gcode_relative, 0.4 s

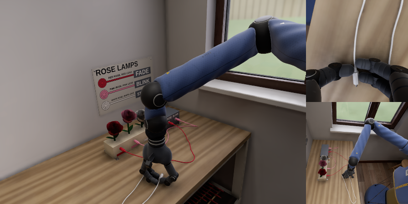R 686 -24 2, 2 0 -100, 81 59 1, 4, tips 0 -17 158, 15 5 159, -15 14 160. Base. Camera 126 243 583, 84 -39 -37, -45 -89 -6

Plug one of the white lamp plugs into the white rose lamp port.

G91 G1 X2.2 Y-1.3 Z14.5 A0.1 B-0.5 C1.0 S0.0
M100 (thumb) 0.0 3.8 -1.5
M100 (index) 0.0 -3.8 -1.4
M100 (middle) 0.0 -3.0 -1.5
